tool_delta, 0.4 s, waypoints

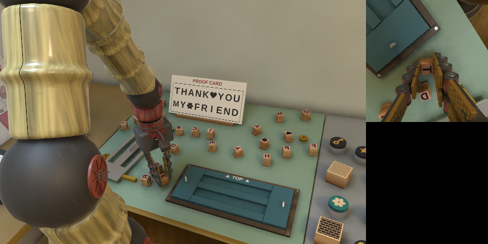R -132 637 651, 0 100 -1, -88 0 -48, 21. Base. Camera 675, -7 57 82, 99 11 0

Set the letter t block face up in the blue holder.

R514486447500500537498 B500500500
